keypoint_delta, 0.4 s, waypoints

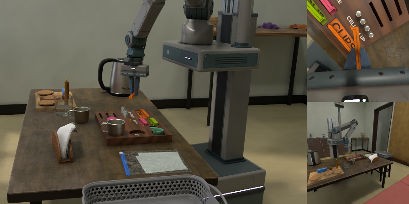R -68 394 1640, 0 100 -1, -97 0 25, 10. Base. Camera 512, 1 26 97, 100 -4 0

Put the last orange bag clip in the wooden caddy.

R527532475496500513505500486 B500500500
